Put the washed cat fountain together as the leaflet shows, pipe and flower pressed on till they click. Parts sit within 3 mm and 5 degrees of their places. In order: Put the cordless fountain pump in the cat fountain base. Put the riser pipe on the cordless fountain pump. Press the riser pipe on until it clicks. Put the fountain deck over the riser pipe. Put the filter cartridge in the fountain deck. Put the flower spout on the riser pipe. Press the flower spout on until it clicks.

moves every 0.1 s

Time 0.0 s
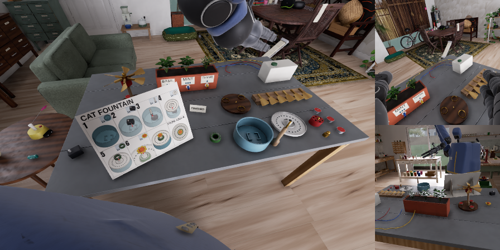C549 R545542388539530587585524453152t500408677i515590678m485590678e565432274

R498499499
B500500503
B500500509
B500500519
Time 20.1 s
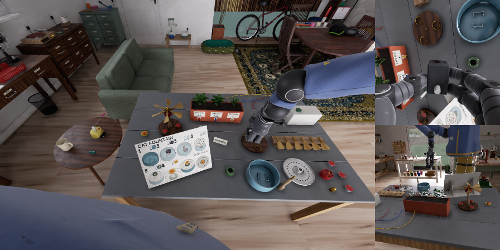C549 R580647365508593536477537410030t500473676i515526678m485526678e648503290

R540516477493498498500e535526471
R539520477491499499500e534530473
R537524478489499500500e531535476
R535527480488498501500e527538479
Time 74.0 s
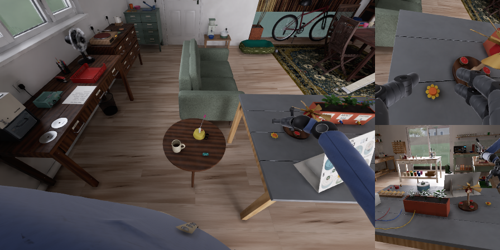C549 R659684419527569567596483479063t500457677i515542678m485542678e653637249

R506549504498505500500e488510510
R504544502499504500500e488509508
R503537501e490508506
R501525500500501499500
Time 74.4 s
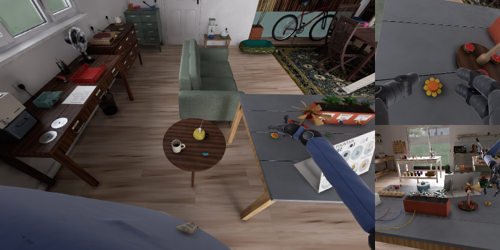C549 R662705420530571564595483474063t500457677i515542678m485542678e648640252

R499515500
R499505499
hold
hold
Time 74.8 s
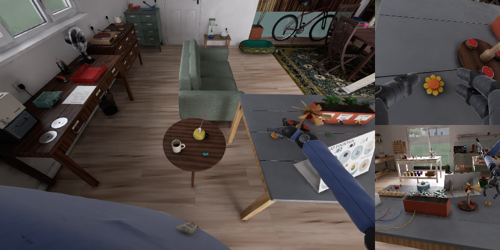C549 R663711420531571563595482473063t500457677i515542678m485542678e647642252

R499499500
R499500500
R499503501
R500508502t500501500m500499500
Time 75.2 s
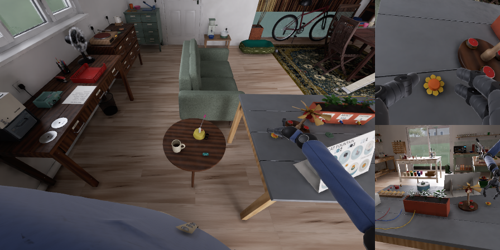C549 R663712421531571563595482473063t500457677i515542678m485542678e647642252

R501516503t500504499i500497500m500497500
R502520505t500502500i500498500m500498500e493502510
R501518504t500503500i500498500m500497500e494501510
R501512503t500501500i500500501m500499500e495501508
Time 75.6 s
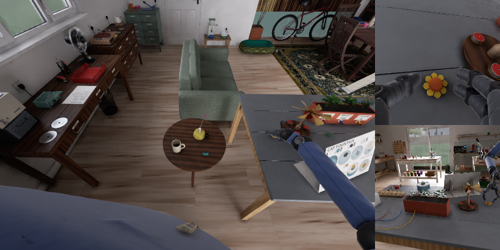C549 R664721423531571563595482473057t500460677i515540678m485540678e644643255

R501511502t500503500i500497500m500497500e494502507
R501512503t500501500i500499500m500499500e493502508
R500510502t500504499i500497499m500497499e494502508
R499506502t500501500i500499500m500499500e495501507
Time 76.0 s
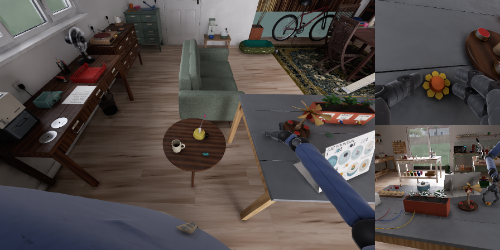C549 R665725424531571563595482473054t500462676i515538678m485538678e643644257

R499504501i500499500
R499503501t500499500
Rt500499500
hold
Rt500504500i500496500m500496500
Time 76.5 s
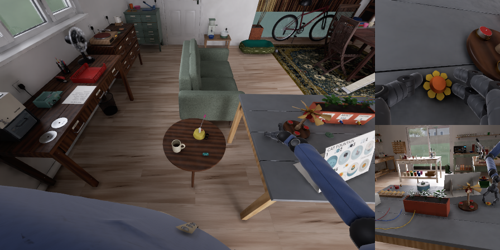C549 R665727424531571563595482473053t500462676i515538678m485537678e642644258

Ri500495500m500495500
Rt500504500i500495500m500495500
Rt500504500i500495500m500495500
Rt500501500i500499500m500499500
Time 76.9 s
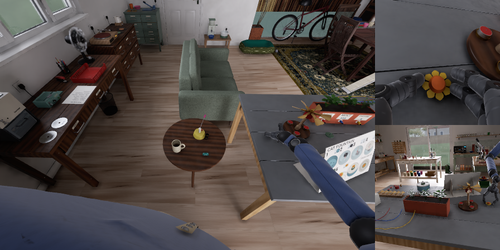C549 R665727424531571563595483473043t500466676i515532678m485533678e642644258

Rt500503499i500498499m500497499
Rt500506498i500497499m500495498
Rt500507498i500496499m500494498
R499497500t500507499i500496500m500493499
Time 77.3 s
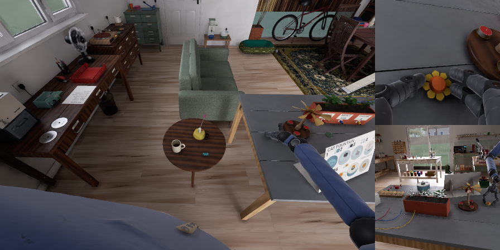C549 R665727424531571563595482473040t500468676i515529677m485532678e642644258

R499493500
R499486500m500491498
R499478499t500506499i500498500m500490498
R498472499t500505499i500499500e507493499
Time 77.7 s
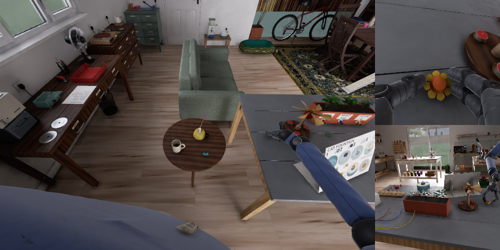C549 R665724424531571563595482473037t500469676i515526677m485533678e643643257

R498474500t500502500i500501500m500493499e506493501
R499481501i500503501e504495502
R499490500e501498502
Ri500501500m500494499
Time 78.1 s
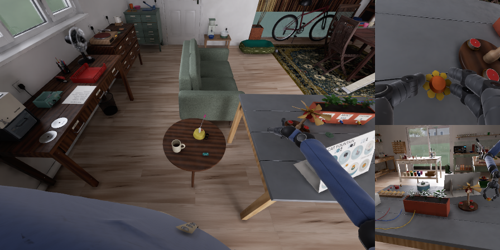C549 R665715424531571563595482473039t500468677i515528678m485532678e645641256

hold
hold
R499493499
R499487500
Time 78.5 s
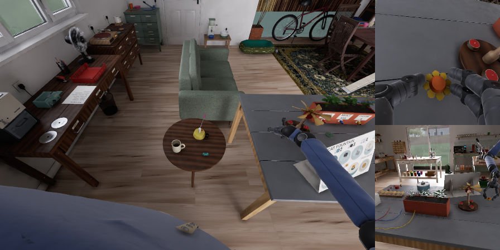C549 R665713424531571563595482473039t500468677i515527677m485532678e645641256

R499477500
R498467500e506492501
R498457500e509489501
R498452500t500504499e508488503
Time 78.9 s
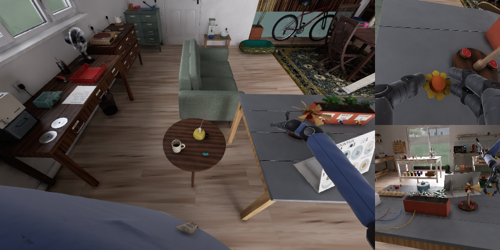C549 R665699424531571564595482473039t500468677i515527677m485532678e648638255

R498450500m500493499e501497504
R499448501t500505499i500499500e495503505
R499449501t500506498m500492498e496500508
R498448501t500507498i500498499e494500511
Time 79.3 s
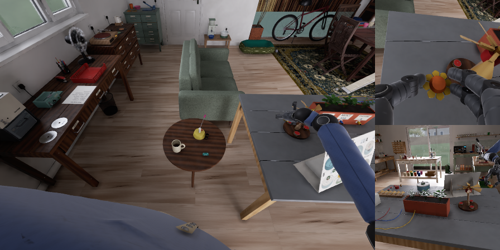C549 R665678424531570564595482473038t500469676i515527677m485532679e648638256

R498449501i500498499m500491498e490503513
R498451500i500498500m500490498e490502516
R498454500t500507498i500498500e486504517
R497461501e485505517
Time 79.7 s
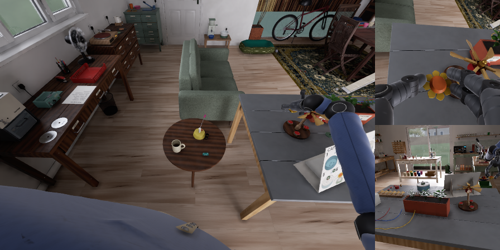C549 R665658424531570564595482473036t500469676i515524677m485532679e644639261

R498473501e491500514
R499483500
R499491500t500503499i500502500m500493498
Rt500502500i500504501m500494499
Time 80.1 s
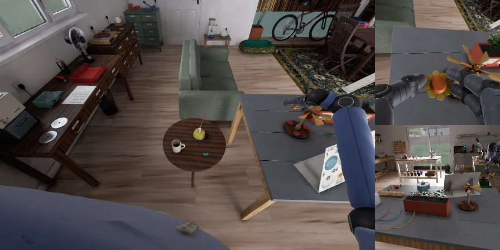C549 R665652424531571563595482473037t500469676i515525677m485533679e642640265

Rt500502500
hold
Rt500504499
hold
R497498499
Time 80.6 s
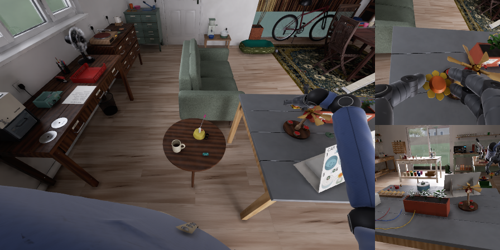C549 R665652424532571563595482473039t500468677i515528678m485532679e641640265

R497498500
R497498500
hold
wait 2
B501499500
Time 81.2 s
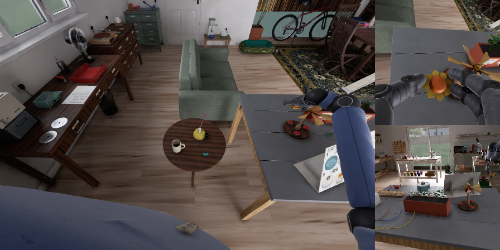C549 R665652424532571563595482473039t500468677i515528678m485532679e641640265

B502496500
B505491500
B508486500
B511481500
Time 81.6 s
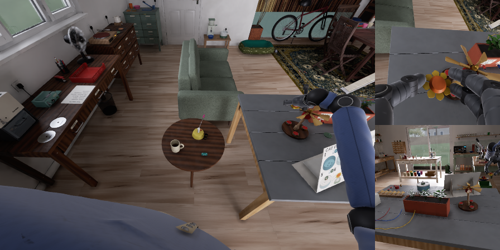C549 R666652424532571563595482473039t500468677i515528678m485532679e643640265

B514477500
B516472500
B519468500
B521464500
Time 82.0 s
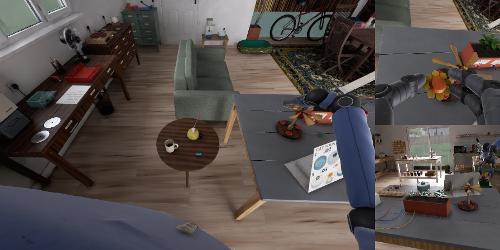C549 R665652424532571563595482473039t500468677i515528678m485532679e642640265

B523461500
B525457500
B527454500
B528452500
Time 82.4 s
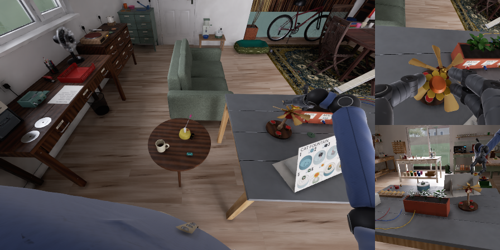C549 R665652424532571563595482473039t500468677i515528678m485532679e645640265

B530449501
B531447501
B532446500
B532445500
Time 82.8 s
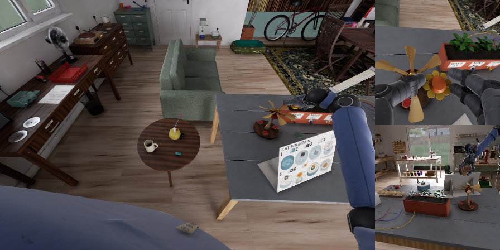C549 R665652424532571563595482473039t500468677i515528678m485532679e641640265

B533444500
B533444500
B532445500
B532446500
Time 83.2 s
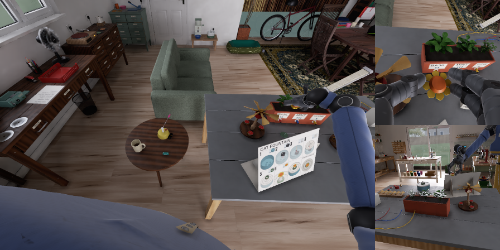C549 R665652424531571563595482473039t500468677i515528678m485532679e641640265

B532446500
B530448500
B529450500
B528452500
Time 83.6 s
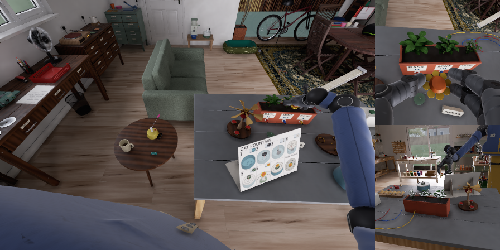C549 R664652424531571563595482473039t500468677i515528678m485532679e641640265

B526455500
B524458500
B523462500
B521465500
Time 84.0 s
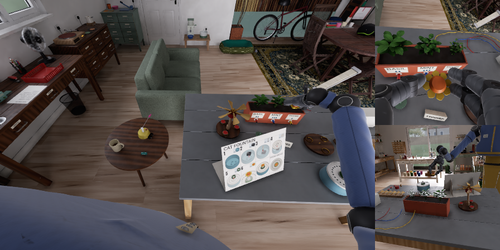C549 R664652424531571563595482473039t500468677i515528678m485532679e643640266

B518469500
B515474501
B513479500
R497498499500500500500 B510483500
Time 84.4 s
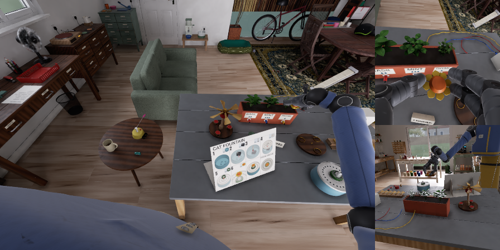C549 R664652424531571563595482473039t500468677i515528678m485532679e641640266

R498498500 B507487500
B504492500
hold
R498498499
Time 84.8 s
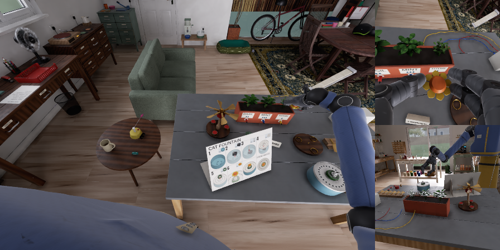C549 R664652424531571563595482473039t500468677i515528678m485532679e640640266

hold
hold
hold
hold
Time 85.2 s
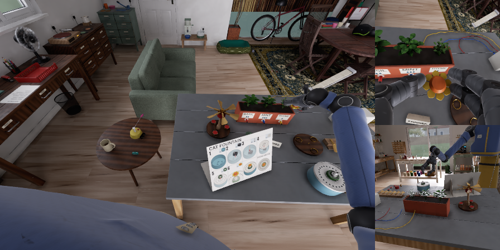C549 R665652424531571563595482473039t500468677i515528678m485532679e641640265

hold
hold
R499498499
R502498494
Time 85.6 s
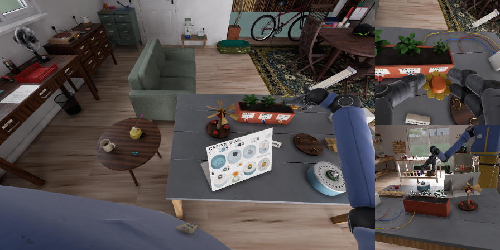C549 R665652424531571563595482473039t500468677i515528678m485532679e641640265

R506498488500501501500
R512498478e494514488
R518499468500502502500e492519482
R523500460501502503500i500499500m500493498e499516475
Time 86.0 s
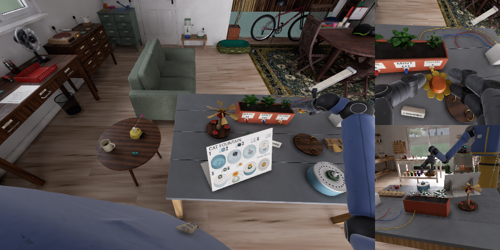C549 R672653413531571563594485471039t500468677i515528678m485532679e639645260

R526499456501503503500t500505499m500492498e507511470
R527501453501503503500t500506499i500498500
R527501453501503502500i500498499m500492498
R526502453500502502500t500507498i500498499m500491497
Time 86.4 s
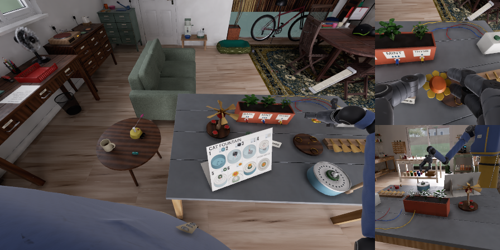C549 R684653394531571563594489467038t500469677i515526677m485532679e641650246

R525503452500502503500m500491498e510504464
R524505452501503503500t500506499m500492498e510504460
R524507451501503503500t500506499m500491498
R522510452501503503500
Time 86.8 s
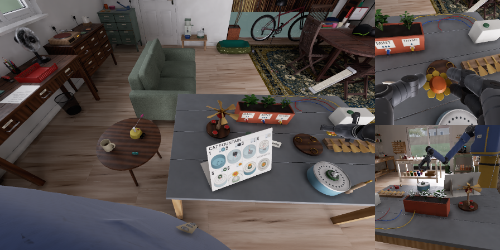C549 R694657373530571563593493464037t500469677i515525677m485532678e645653230

R521511453501503502500t500504499i500501500m500493498
R520515453502502502500
R519518454502502502500t500502500i500503501m500494499
R517525456502503502500
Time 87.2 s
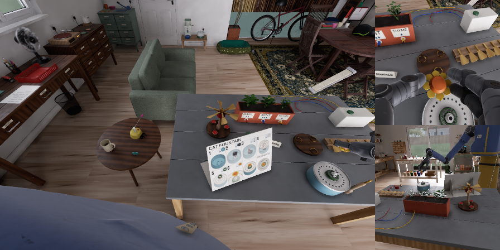C549 R702663356530571564592497461038t500468677i515526677m485532678e644657210

R515530460501502502500t500503499
R513538465501502501500
R510542472501502501500
R505543481
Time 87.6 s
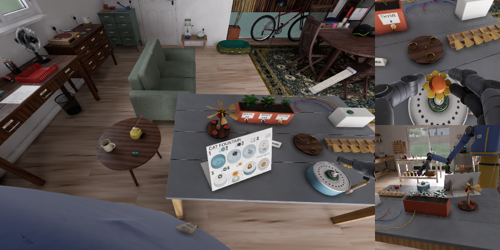C549 R709681340529570565591501458039t500468677i515528678m485532678e638661194

R503539489501501500500
R500530494t500504499
R499518498t500505499i500499500m500493499e495503493
R498507499t500504499m500494499
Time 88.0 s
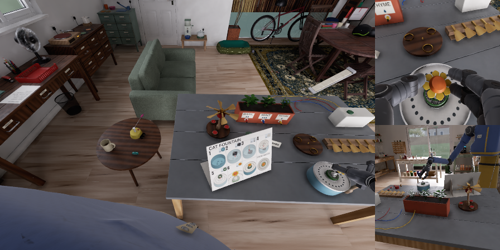C549 R710693338530570565591501458039t500468677i515527678m485532679e633665188

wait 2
Rt500503499i500501500
hold
R499498500
R500498500
hold
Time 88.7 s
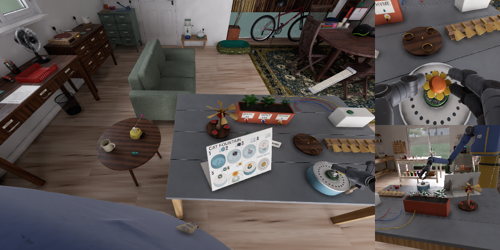C549 R710693338530570565590501457039t500468677i515528678m485532679e633665188

Ri500499500
R499498500
hold
Rt500504499
R499500499
R500503498
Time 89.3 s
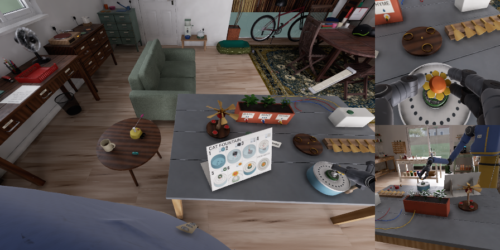C549 R710693338530570565590501457039t500468677i515527678m485532679e633665188

R501505497
R500505498
R499503499
R497501500500499500500
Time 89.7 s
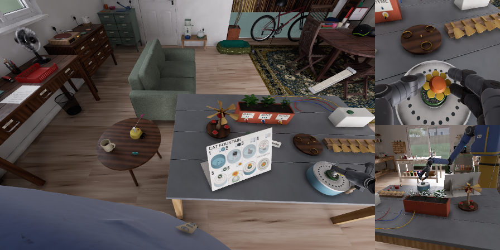C549 R711696338530570565591501458039t500468677i515527678m485532679e632665188

R497499501
R497499501
R497499501
R497500500
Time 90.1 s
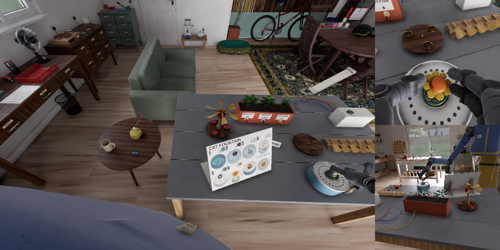C549 R710696338529570565591501458039t500468677i515527678m485532679e632665188

R497500500500500499500
R497501500498500496500
R497501501496500494500
R496501501495500492500
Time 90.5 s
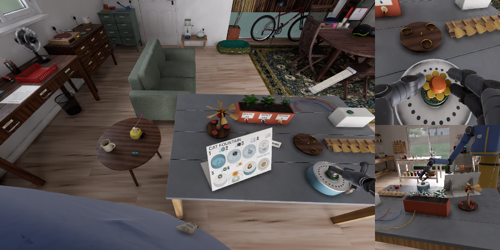C549 R709697338533571562591494458039t500468677i515527678m485532679e632665187

R497501501494501490500
R496503501494500490500
R497502500496500493500
R498500500
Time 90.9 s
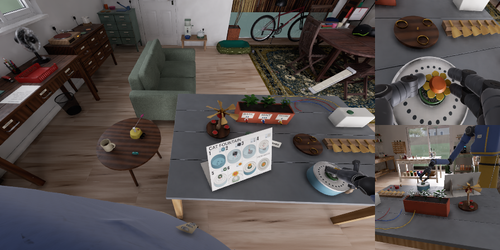C549 R709699339542571557589480459039t500468677i515527678m485532679e633665186

hold
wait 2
Rt500502500m500497499
Rt500501500m500499500
Rt500498500i500502500m500502500
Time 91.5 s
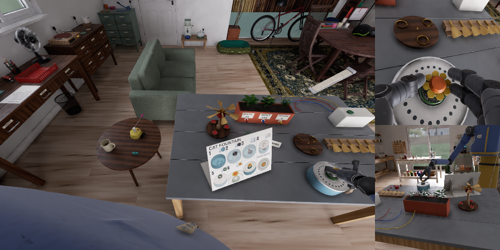C549 R709699339542570557589481459039t500468677i515527678m485532679e632665186

Rt500497500i500503500m500503500
Rt500496500i500505500m500504500
Rt500496500i500507500
Rt500498500
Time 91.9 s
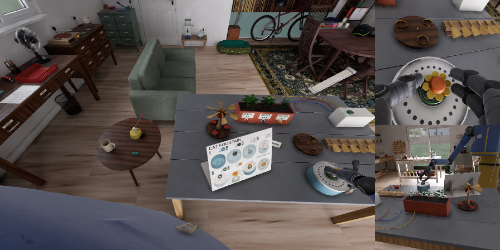C549 R709699339542570557589481459046t500464677i515531678m485536679e632665186

Rm500500499
R499495499i500502500
R499490499
R497485501
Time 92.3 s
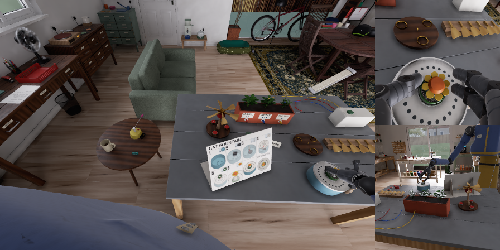C549 R709697339542570557589480459050t500463677i515536678m485536678e633665186

R495482503500501501500
R490484506501502501500e501501509
R483489510501503502500e497504510
R481495512502503502500
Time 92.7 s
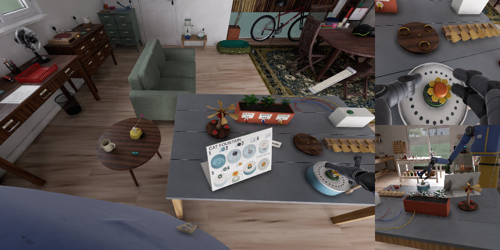C549 R705692341542571557588483457051t500463677i515536678m485536678e632666189

R485501509501502502500
R491505505501501501500
R496506502
R499508500
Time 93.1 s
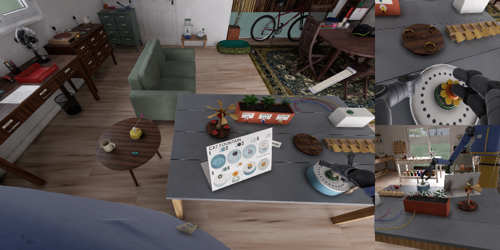C549 R701693344542570557588485454051t500463677i515536678m485536678e630668190

R499509499
R499512499
R499516499m500499502
R499518499m500499502
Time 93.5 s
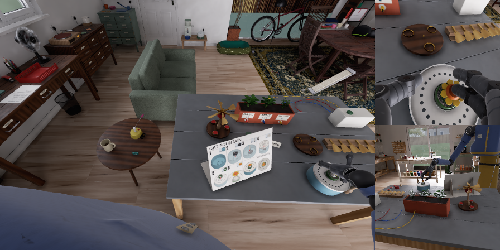C549 R702694344544569557587483454051t500463677i515536678m485537676e631668190

R499520499
R500521499m500499503
R499521499
Rm500498504
